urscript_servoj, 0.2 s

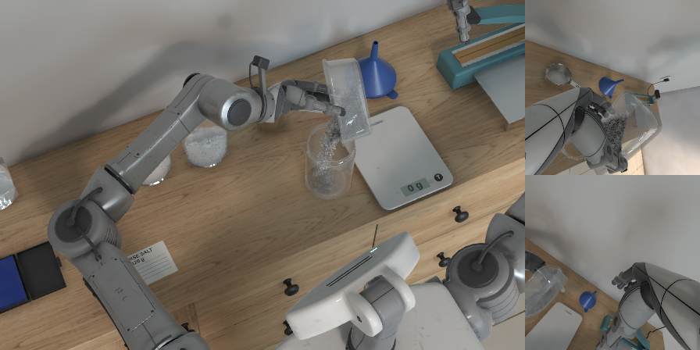R joints 79 86 -23 92 -92 106 -154, 520 -386 433, 0 0 -100, 100 0 0, 104, tips 9 -10 133, 25 112 135, 7 113 135, -11 113 131. L joints 79 32 -59 87 -76 47 -87, 548 -204 247, -48 -85 -19, -72 27 64, 82, tips 11 -2 134, 25 -98 136, 7 -101 135, -11 -102 131. Torso joints 596. Camera -287 297 1591, 48 -20 -86, -41 -91 -2
servoj([1.3766, 1.4948, -0.3996, 1.6144, -1.6120, 1.8569, -2.6848]) # right
rq_move(0) # right
set_thumb([0.009, -0.010, 0.133]) # right
set_index([0.025, 0.112, 0.135]) # right
set_middle([0.007, 0.113, 0.135]) # right
set_ring([-0.011, 0.113, 0.131]) # right
servoj([1.3702, 0.5498, -1.0298, 1.5140, -1.3229, 0.8173, -1.5259]) # left
rq_move(54) # left
set_thumb([0.011, -0.002, 0.134]) # left
set_index([0.025, -0.098, 0.136]) # left
set_middle([0.007, -0.101, 0.135]) # left
set_ring([-0.011, -0.102, 0.131]) # left
set_torso([0.596])

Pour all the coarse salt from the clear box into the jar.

servoj([1.3200, 0.5620, -1.0085, 1.5407, -1.3202, 0.7710, -1.5322]) # left
rq_move(90) # left
set_thumb([0.008, -0.049, 0.127]) # left
set_index([0.024, -0.075, 0.135]) # left
set_middle([0.006, -0.085, 0.134]) # left
set_ring([-0.011, -0.093, 0.131]) # left
